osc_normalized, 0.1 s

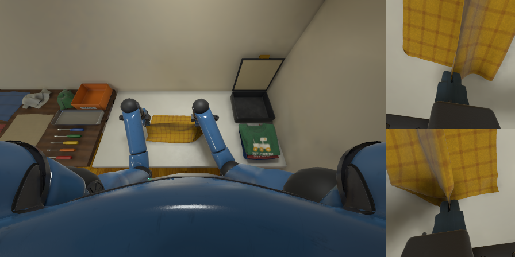R 484 -33 95, 15 0 -99, 99 0 15, 2. L 484 286 95, 15 -1 -99, -99 0 -15, 2. Base. Head 0 63. Camera 94 0 796, 45 0 -89, 0 -100 0

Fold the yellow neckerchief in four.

[0.050, 0.001, -0.047, 0.006, 0.058, 0.001, 1.00, 0.051, -0.002, -0.048, -0.003, 0.049, 0.001, 0.93, 0.000, 0.000, 0.000, 0.000, 0.000]
